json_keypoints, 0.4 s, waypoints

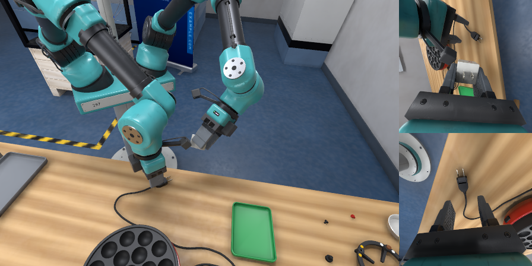R 689 -88 72, 0 0 -100, 100 4 0, 48. L 712 58 155, 9 -72 -69, -27 65 -71, 35. Camera 1034 -163 565, -60 39 -69, 50 86 5
{"right": {"points": [688.8, -88.5, 192.3, 655.2, -89.9, 72.2, 723.4, -87.1, 72.4]}, "left": {"points": [701.8, 144.2, 237.9, 705.0, 75.9, 135.6, 719.6, 40.3, 174.3]}}

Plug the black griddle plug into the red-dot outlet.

{"right": {"points": [688.6, -88.4, 192.4, 655.1, -89.9, 72.3, 723.2, -86.9, 72.6]}, "left": {"points": [690.6, 143.8, 239.8, 715.0, 78.1, 139.7, 715.0, 45.2, 171.8]}}
